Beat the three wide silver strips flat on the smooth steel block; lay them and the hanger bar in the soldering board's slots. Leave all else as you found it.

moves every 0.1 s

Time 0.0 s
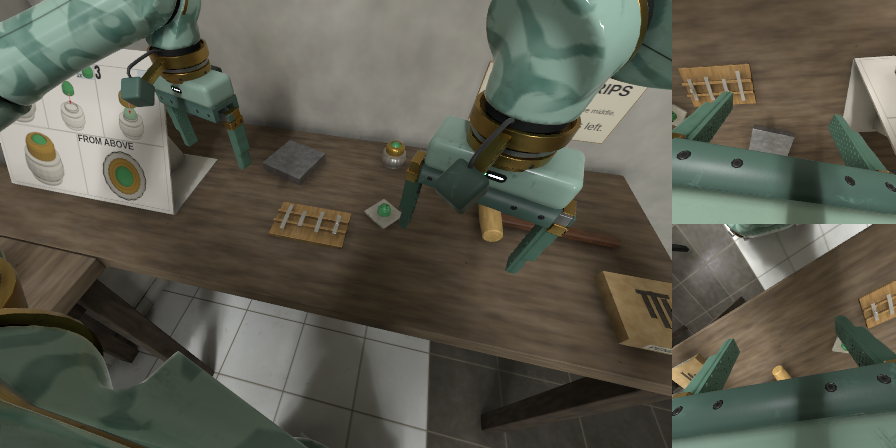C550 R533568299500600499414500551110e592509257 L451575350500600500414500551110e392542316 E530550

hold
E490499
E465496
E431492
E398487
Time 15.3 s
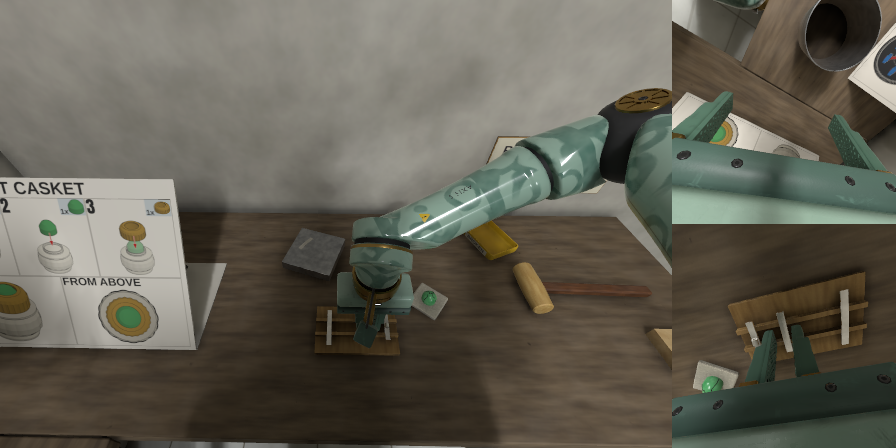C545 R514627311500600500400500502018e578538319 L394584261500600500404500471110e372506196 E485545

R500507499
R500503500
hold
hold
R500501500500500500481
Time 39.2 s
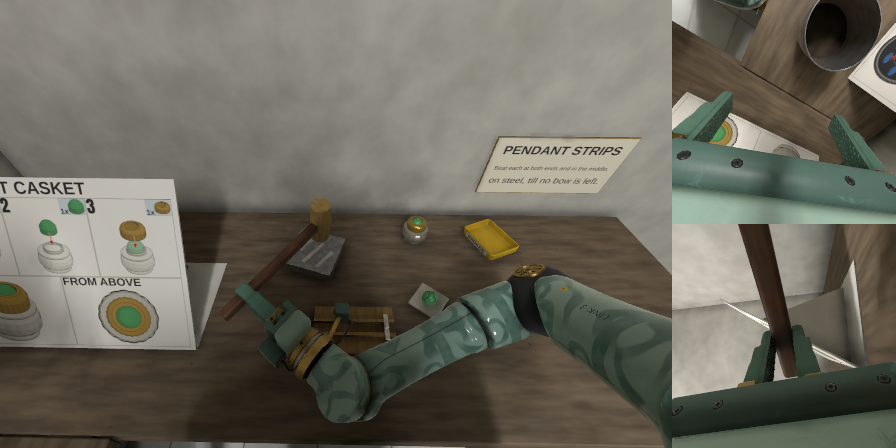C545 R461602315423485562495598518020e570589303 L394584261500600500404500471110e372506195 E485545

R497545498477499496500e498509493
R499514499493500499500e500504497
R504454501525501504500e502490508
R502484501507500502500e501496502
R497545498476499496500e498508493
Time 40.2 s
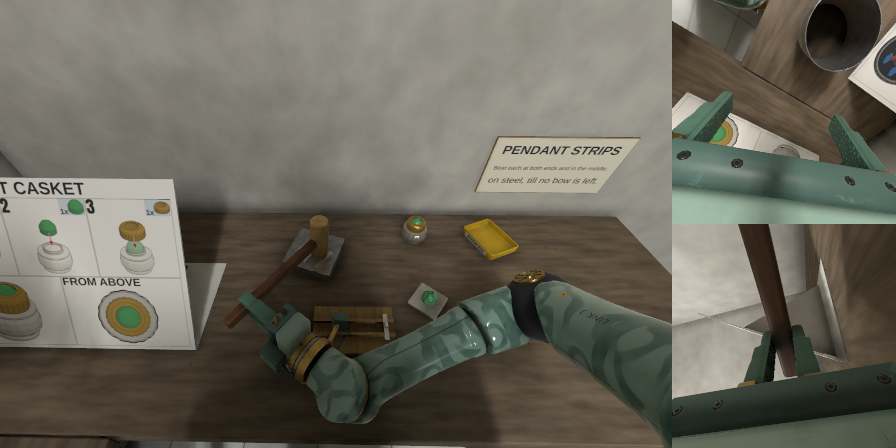C545 R460614315422500562498600497021e570590301 L394584261500600500404500471110e372506196 E485545

R506447503529502503500e503487510
R516446517530503499500e512478515
R522486530512505490500e519478512
R526512538500507485500e521480509
R526516540499508484500e519480508
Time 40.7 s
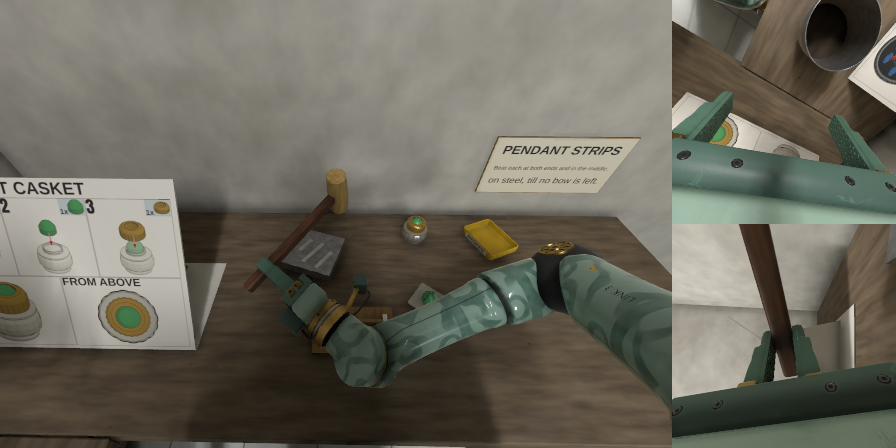C545 R470602328425492566512596525020e577581306 L394584261500600500404500471110e372506195 E485545

R526517540499509483500e517481507
R526516539499509483500e514481506
R527516539498508483500e512480506
R525515537498507484500e509482506
R516509523499505489500e505489504
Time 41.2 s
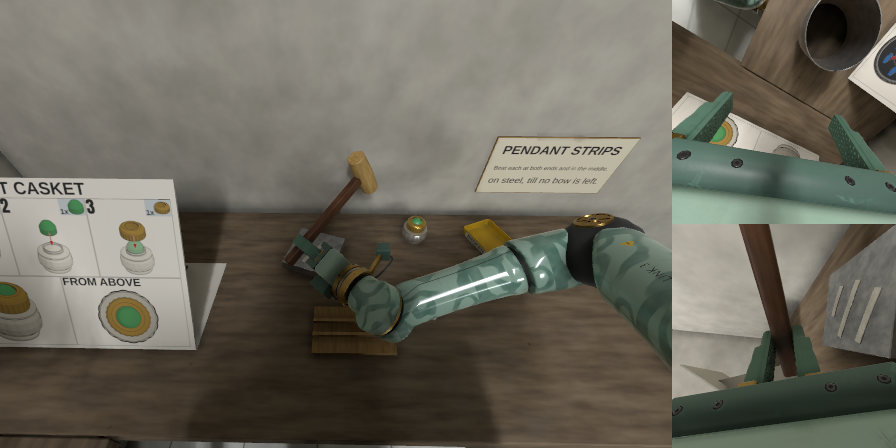C545 R483610348436515575541589517020e584571310 L394584261500600500404500471110e372506195 E485545

R506503508e501496502
R501499500
hold
hold
hold
R484493486502497506500
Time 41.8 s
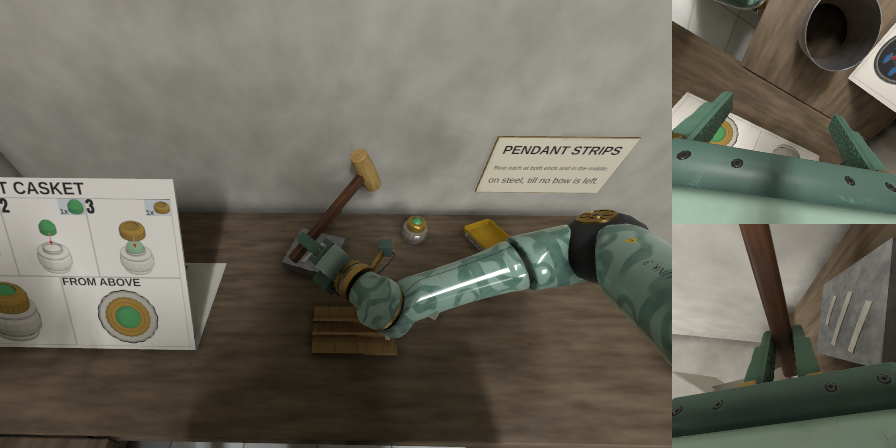C545 R483610348437515576542589517020e584570310 L394584261500600500404500471110e372506195 E485545

R468486473503494512500
R460483466504492516500e476520497
R460482466504491516500e474518497
R461483466503491516500e472519495
R462483467503492516500e471519494
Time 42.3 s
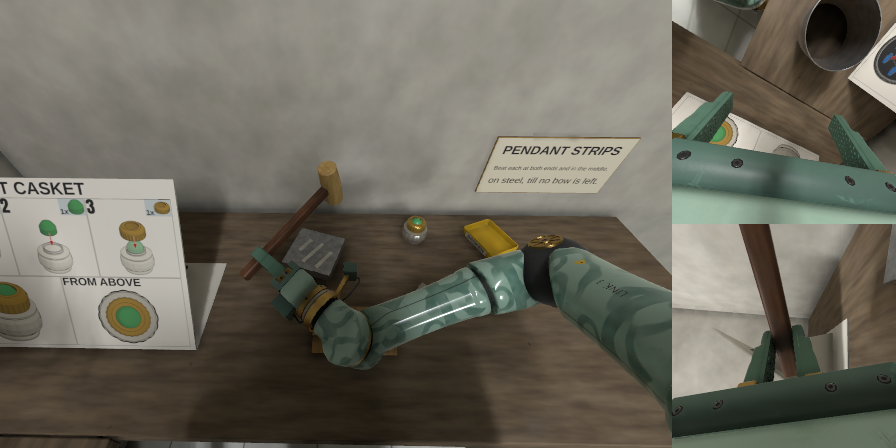C545 R463602331425492566512596525020e573580308 L393584261500600500404500471110e372506196 E485545

R462483466503492517500e468519493
R464491468499492515500e468518491
R472533481478495505500e477519487
R483565494464498496500e486516487
R498518499492500498500e498504497
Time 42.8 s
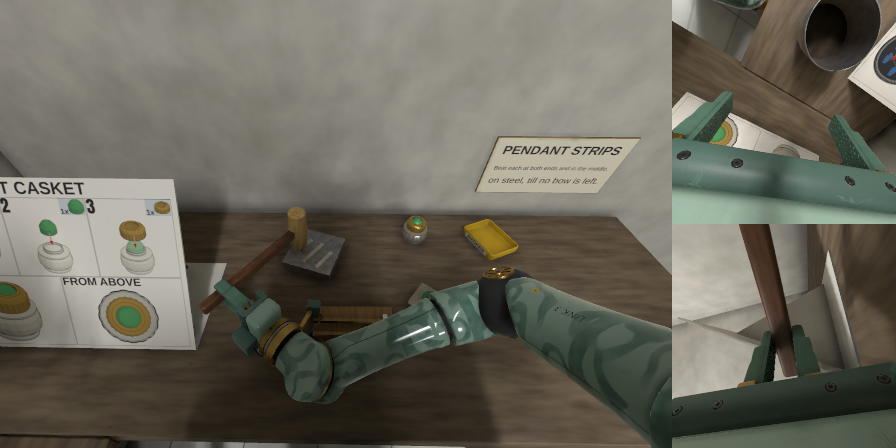C545 R448614321422499562498600498021e559590303 L394584261500600500404500471110e372506196 E485545

R508456499525501503500e505491508
R503486500506500501500e503497502
R495544500476499496500e496507493
R498515499493500499500e499504497
R507455498525501503500e504492507
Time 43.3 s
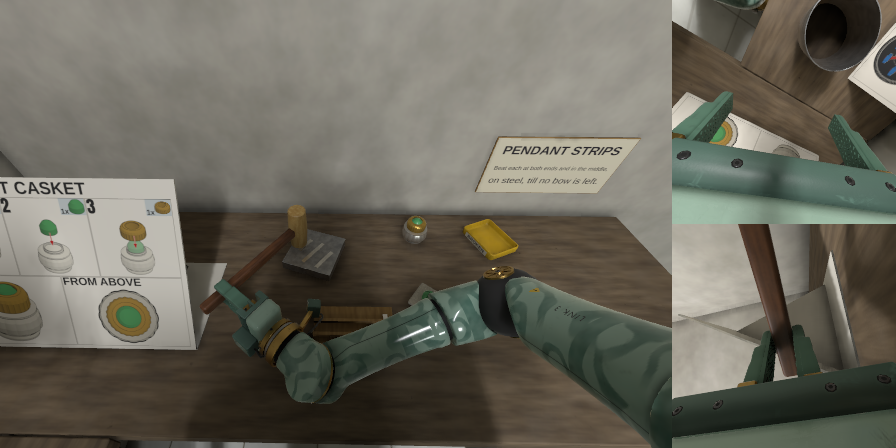C545 R450608321422492562496600509020e560590303 L394584261500600500404500471110e372506196 E485545

R503485500506500501500e502497502
R495543500476499496500e496507494
R498515499493500499500e498504497
R506456498525501504500e503492507
R503485500506500502500e502497502
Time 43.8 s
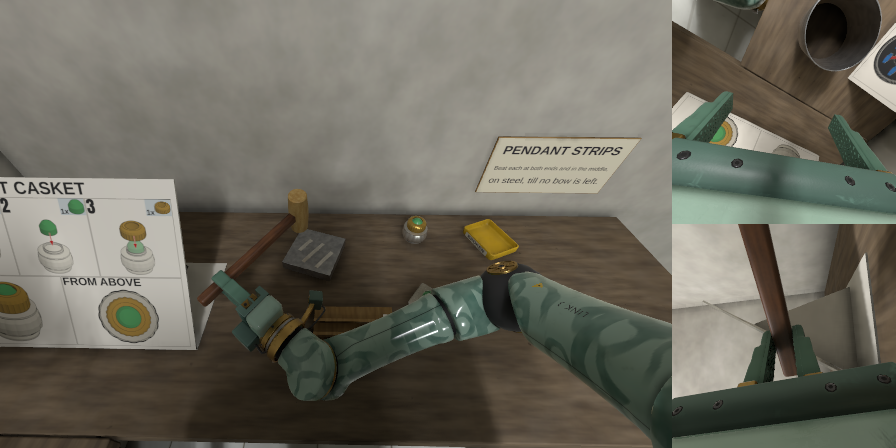C545 R450602321422484561494598519020e560589304 L394584261500600500404500471110e372506195 E485545

R495544500476499496500e496508493
R498515499493500499500e498504497
R506455498525501503500e503492507
R503485499507501501500e502498502
R495543500477500496500e495508494
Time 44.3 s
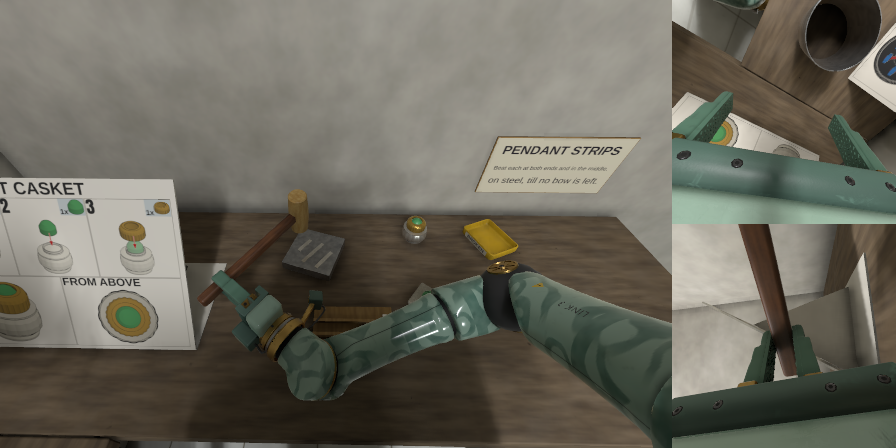C545 R449608321422493562496600507020e560588304 L393584261500600500404500471110e372506196 E485545

R498515499493500499500e498504497
R506455498525500504500e504491507
R503485499507500502500e502497502
R495543500476499496500e496508493
R498514499493500499500e499504497
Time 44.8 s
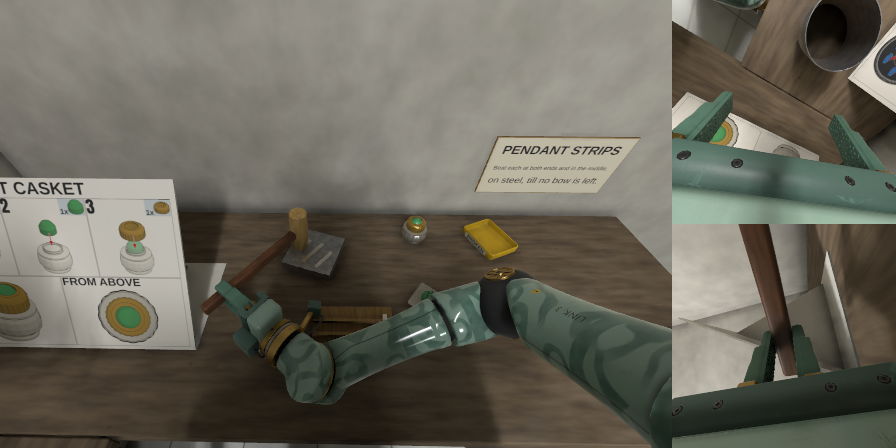C545 R449614321421500562497600497021e560590303 L394584261500600500404500471110e372506196 E485545

R506455498525501503500e503491507
R502486499506500501500e501498502
R494543500476499496500e496508493
R498514500493500499500e498504497
R506455498525501504500e503491507
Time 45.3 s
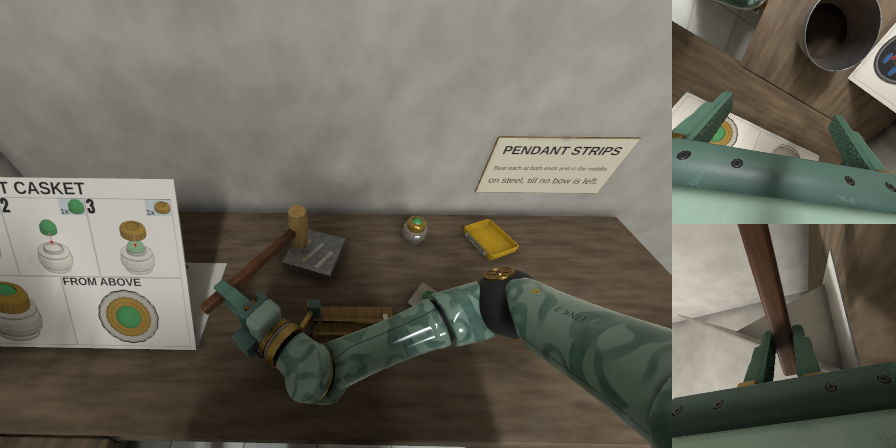C545 R449612321421497562497600501020e560590303 L394584261500600500404500471110e372506196 E485545

R503485499507500501500e502497502
R496544498477500496500e497509493
R504514486493500499500e503508493
R516455475525501503500e511499501
R512484481507501502500e508504496
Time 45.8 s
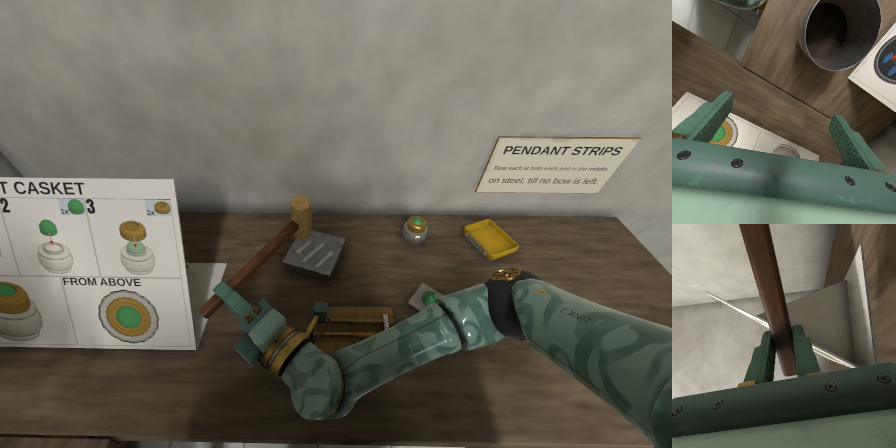C545 R453602315422485561495598518020e562590302 L394584261500600500404500471110e372506196 E485545

R499543492477499497500e499511490
R498513498493499499500e499503497
R506455498525501503500e503490509
R503485499507500501500e501498502
R495543500477499496500e497508492
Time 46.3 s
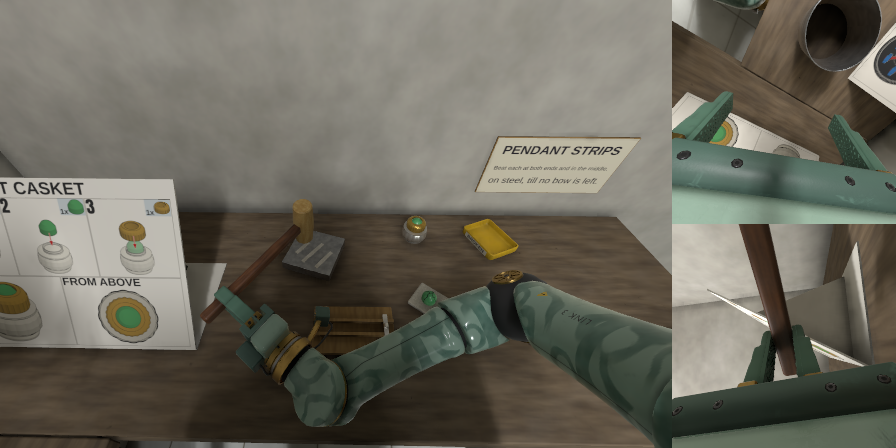C545 R452609314421493562496600506020e563591302 L393584261500600500404500471110e372506196 E485545

R498514500493500499500e498504496
R506455498525501504500e502491508
R502486499506500501500e501498502
R494544500476499496500e496508493
R498513499493500499500e498504497
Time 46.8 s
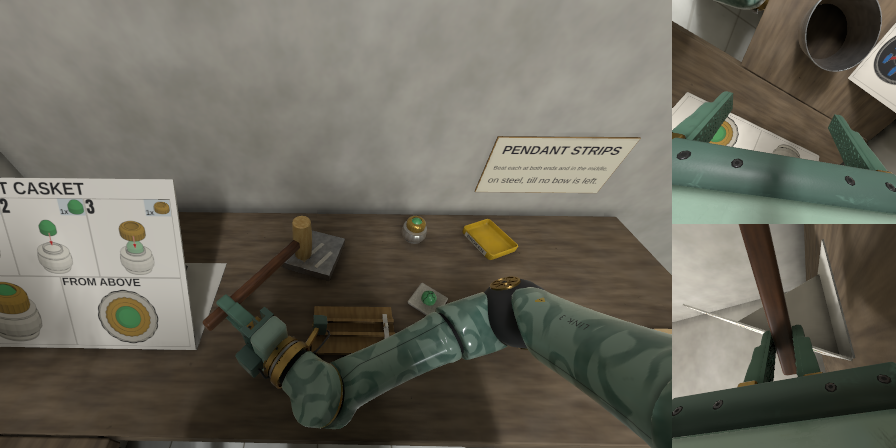C545 R452614314421500562498600497021e562593300 L393584261500600500404500471110e372506196 E485545

R507456498525501504500e503491508
R503485500507500502500e502498502
R495544500477499496500e496508492
R498514499493500499500e498504496
R507448498528501504500e503489510
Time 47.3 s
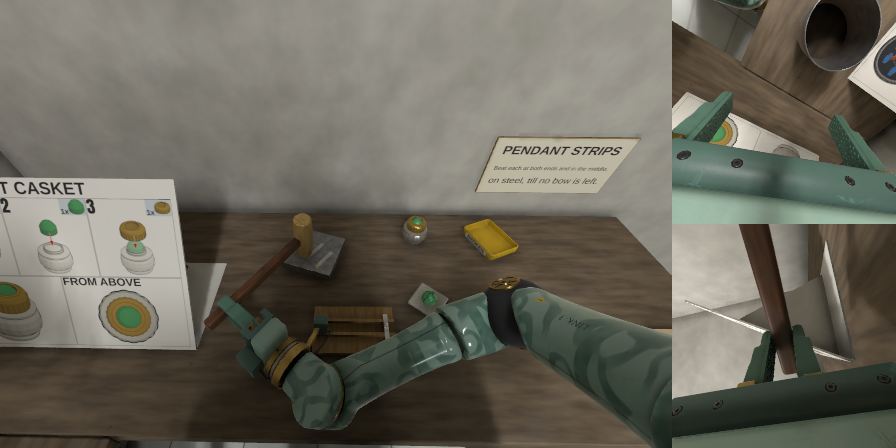C545 R453608313422492562496600509020e562593300 L394584261500600500404500471110e372506196 E485545

R509442498530501506500e504488511
R504473498
hold
R499499499501500500500
hold
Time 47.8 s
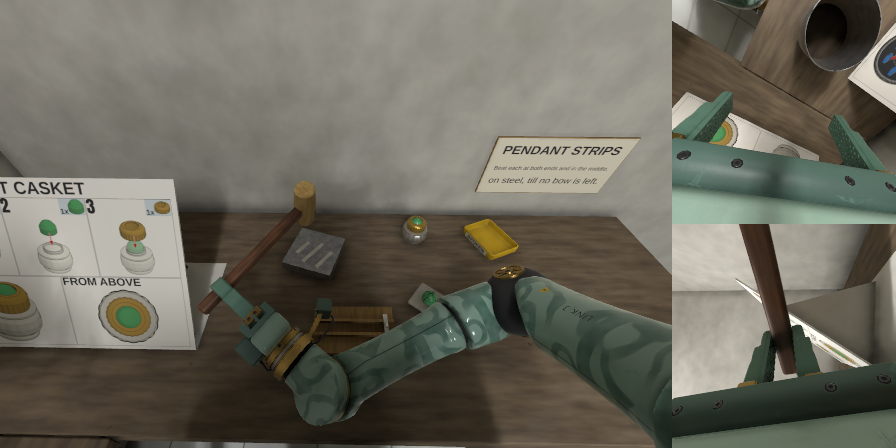C545 R454597313423476559492596528020e563590303 L394584261500600500404500471110e372506196 E485545

R500507500497500499500
R494544502477499495500e498509492
R490570501463499492500e495513488
R498517499492500497500e498503497
R507454498525501503500e503490509
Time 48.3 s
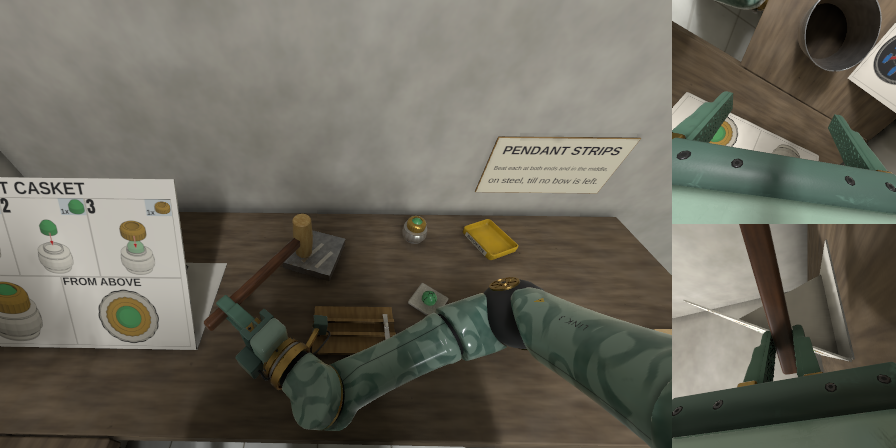C545 R452612313422497562498600502021e562593300 L394584261500600500404500471110e372506196 E485545

R503485500506500501500e502498502
R495543500476499496500e497509492
R498514499493500499500e498504496
R506455498525501504500e502491508
R502486499507500502500e501497503
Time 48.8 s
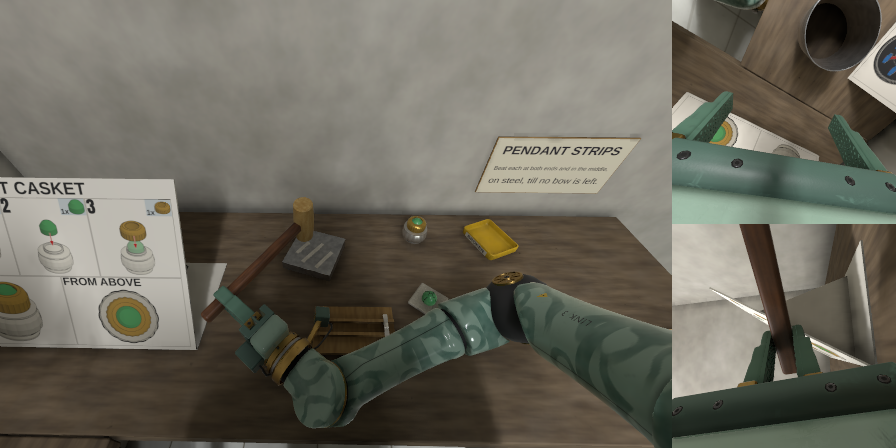C545 R453602313422484561495598518020e563591301 L394584261500600500404500471110e372506196 E485545

R495545500476499496500e496509493
R498514499493500499500e499504497
R506455498525501503500e503491508
R503485499507500501500e501497502
R497544499477500496500e498508492
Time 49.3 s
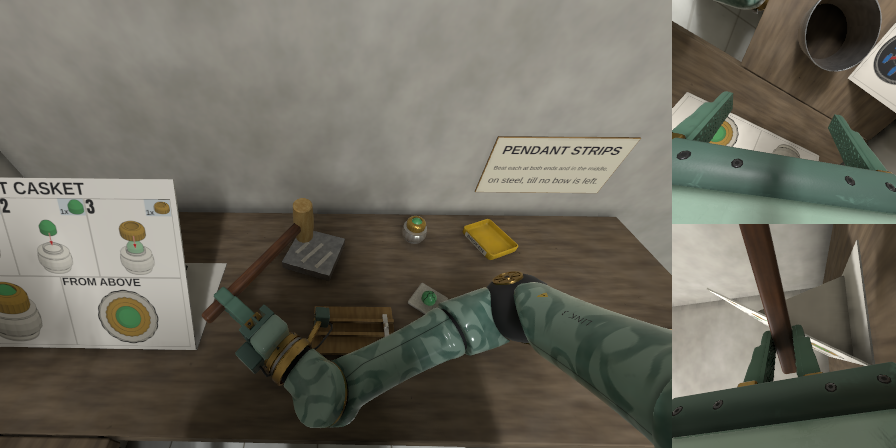C545 R453609313422493562496600506020e563591302 L393584261500600500404500471110e372506196 E485545

R511514492493500499500e510505494
R529455485525501503500e523493504
R522486489507501501500e517499499
R502543496477499497500e503508491
R498513499493499500500e500503497
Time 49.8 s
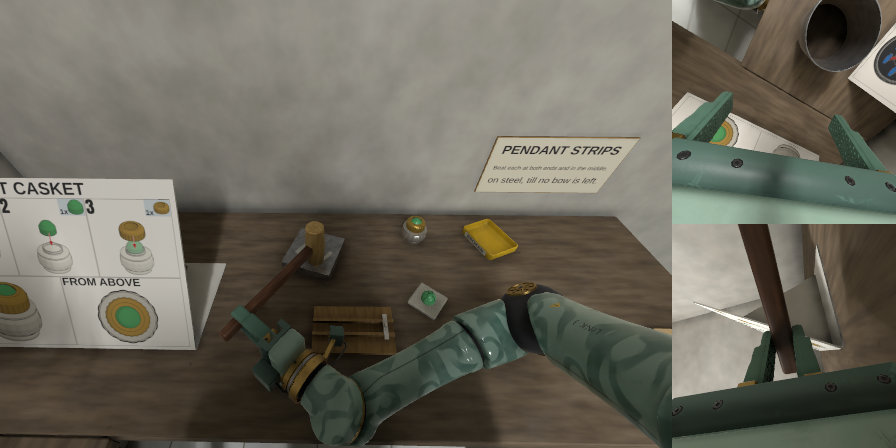C545 R458614309421500562498600497021e568594299 L393584261500600500404500471110e372506196 E485545

R506453499525501503500e503490509
R503484500507501501500e501498502
R495543500477499496500e496509492
R498513499494500499500e499504497
R506455498525501503500e502491508
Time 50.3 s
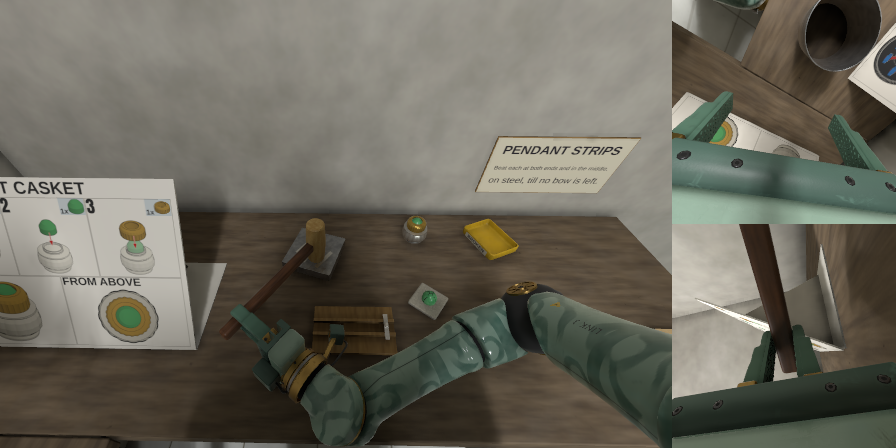C545 R459608309422492562497600508020e568593299 L394584261500600500404500471110e372506195 E485545

R502485499506500502500e501497502
R495544500476499496500e497508492
R498514500493500499500e499504497
R507454499526501504500e502491509
R503485499507500502500e501497502
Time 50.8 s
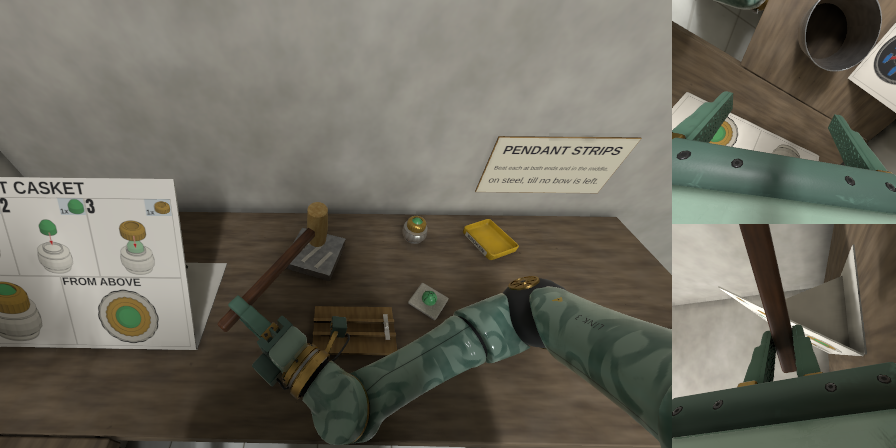C545 R460604309422487561495599514020e569592300 L394584261500600500404500471110e372506195 E485545

R495543499477499496500e497508492
R498513499493500499500e498504497
R506455499525501503500e502491509
R503485500507501501500e501497502
R495544499476499496500e497508492
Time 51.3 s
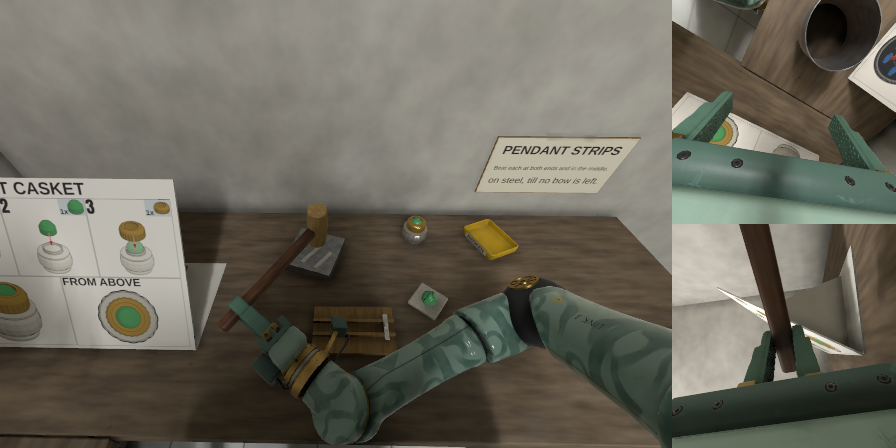C545 R459609309422493562496600506020e569592300 L393584261500600500404500471110e372506196 E485545

R498514499493500499500e499504496
R506455499525501503500e502491508
R503485500507500501500e501497502
R495543499477499496500e496508493
R498514499494500499500e498505497
